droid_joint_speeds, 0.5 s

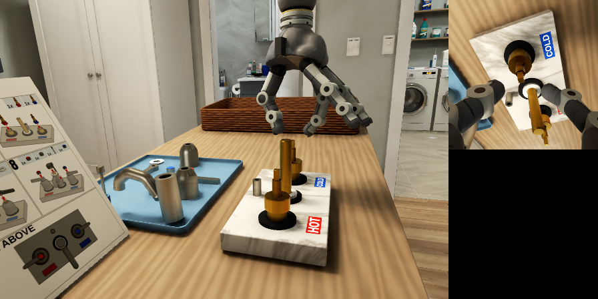R joints -1 12 -17 127 3 53 152, 468 -56 989, -2 16 -99, -97 25 6, 43, tips 0 -34 176, 30 122 160, 0 32 178, -30 122 159. Torso joints 778. Base. Camera 328 537 1117, 43 -86 -28, -90 -43 -5

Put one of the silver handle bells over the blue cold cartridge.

[-0.05, 0.07, 0.05, -0.16, -0.10, 0.10, -0.08, 0.59, 0.000, -0.017, 0.000, 0.000, 0.003, -0.004, 0.000, 0.021, 0.000, 0.000, 0.001, -0.002, 0.000, 0.000, 0.000, 0.000]
